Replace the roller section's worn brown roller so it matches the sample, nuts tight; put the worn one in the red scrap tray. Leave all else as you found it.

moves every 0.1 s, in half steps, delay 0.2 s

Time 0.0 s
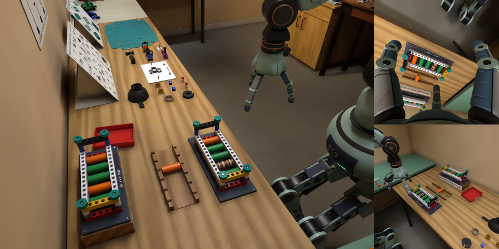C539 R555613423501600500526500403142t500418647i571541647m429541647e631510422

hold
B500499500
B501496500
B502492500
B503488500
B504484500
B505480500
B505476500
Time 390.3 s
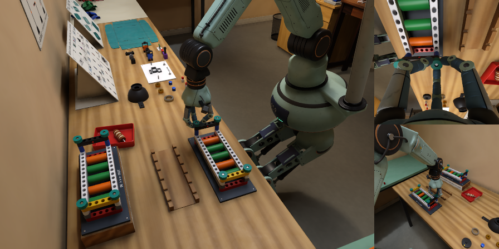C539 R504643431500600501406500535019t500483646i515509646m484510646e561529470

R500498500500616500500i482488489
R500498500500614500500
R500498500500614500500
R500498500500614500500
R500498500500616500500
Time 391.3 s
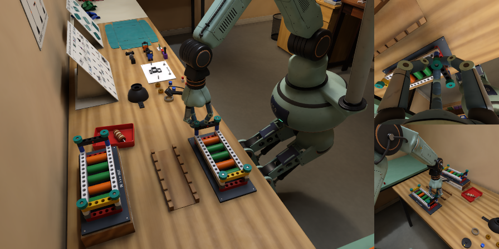C539 R504643431501600501565499576019t500483646i515509646m484510646e560529470

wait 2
Rm512489493
R501496498
hold
Rt500513494i486491492m513489492
Rt500515493i484490491m515488491
Rt500516492i482488489m517487489
R500498500500498500500t500508496i491494495m509493495
R500498500500496500500t500499500i500499500m499500500
R500496500500490500500t500498500i502501500m498501500
R500498500500482500500t500496500i504502500m496502500
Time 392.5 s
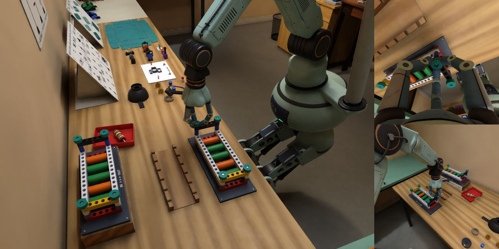C539 R504643432501600500565499576019t500483647i515508646m484509646e560529470

R501498498500456500500t500493500i506503500m495503500
R500500500500418500500t500494500i505503500
R500500500500394500500t500497500i503502500m498502500
R500500500500386500500
R500500500500386500500
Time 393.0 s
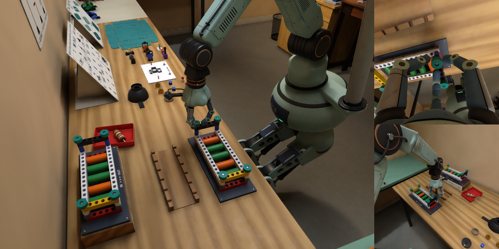C539 R504643431501600501533499594032t500475647i521512647m479512647e561529470

R500500500500384500500
R500500500500384500500
R500500500500384500500
R500500500500384500500
R500500500500386500500
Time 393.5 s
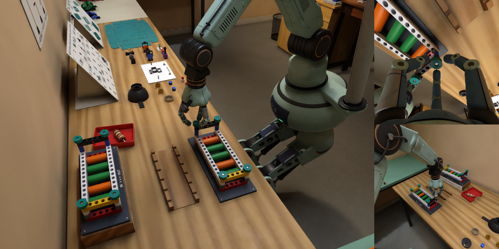C539 R504643431500600501433500574034t500475647i522512647m478513647e561529470

R500500500501384498500
R502500501501384498500
R500502500500384500500
R500500500500386500500
R500500500500384500500
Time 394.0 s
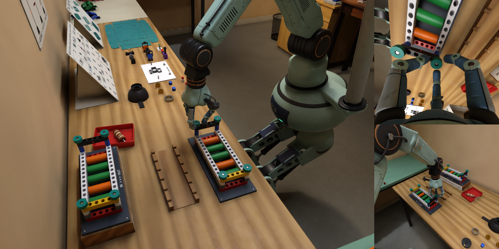C539 R504643431500600501403501474034t500475647i522512647m478513647e561529470

R500500500500386500500
R500500500500386500500
R500500500500386500500
R500500500500386500500
R500500500500386500500
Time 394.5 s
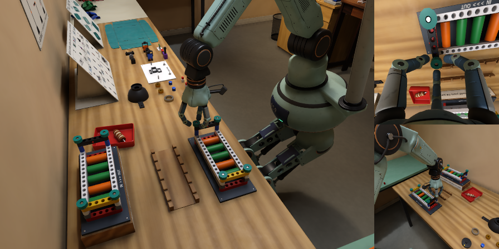C539 R504643431500600500478500402034t500475647i522512647m478513647e561529470

R500500500502384501500
R500500500502384501500
R500500500500386500500
R500500500500384500500
R500500500500386500500
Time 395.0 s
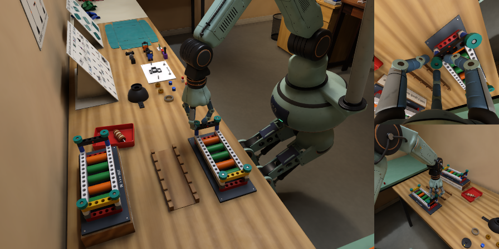C539 R504643431500600500576500435034t500475647i522512647m478513647e561529470

R500500500500384500500
R500500500500410500500
R500500500500458500500
hold
hold
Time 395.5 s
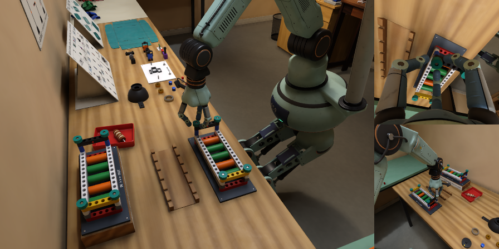C539 R504643431501600500595499530034t500475647i522512647m478513647e561529470

hold
hold
hold
R500502500
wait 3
R500500500500502500500t500506500i495498500m504497500
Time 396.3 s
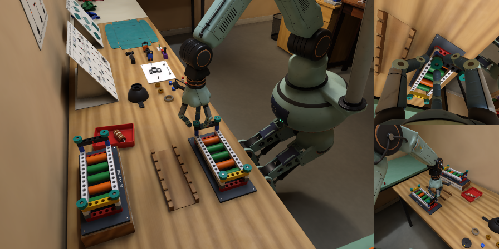C539 R504643431501600500594499534034t500475647i522512647m478513647e560529470

R500500500500504500500
R500500500500506500500t500506500i495497500m504497500
R500500500500508500500t500506500i495497500m504498500
R500500500500514500500t500501500i495497500m504498500
R500500500500528500500i499500499m504498500
R502500501500562500500t500505498i495497498m503498499
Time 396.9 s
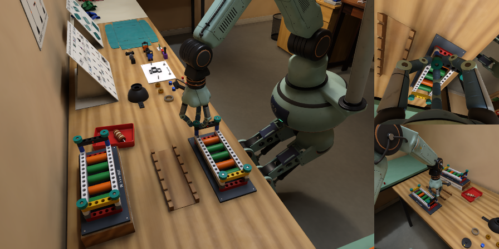C539 R504643431501600500595499530023t500481647i517510647m483510647e560529470

R500500500500596500500t500512495i487493493m510493494
R500500500500610500500t500517492i482490490m516489490
R500500500500614500500t500519490i479488487m519487487
R500500500500616500500t500518491i480488488
R500500500500616500500m518486488
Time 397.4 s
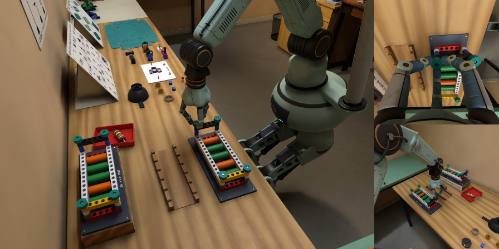C539 R504643431500600500594500465019t500482647i515509647m485510646e561529470

R500498500500616500500m517486488
R502498501500614500500
R500500500500614500500
R500498500500614500500
R500498500500616500500
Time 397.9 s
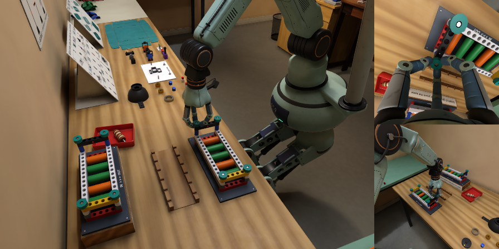C539 R504643431500600500513500401018t500483647i515509646m486510646e561529470

R500500500498614499500
R502498501498616499500m517485488
R502498501500614500500
R500500500500612500500
R500498500500614500500
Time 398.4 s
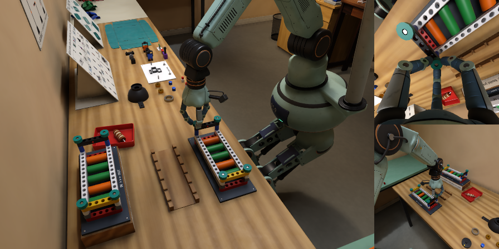C539 R504643431501600500418501442018t500483647i515509646m485510646e560529470

R502498501500614500500
R502500501500614500500
R502498501500616500500i482487489m517484488
R500498500500614500500
R500500500500614500500
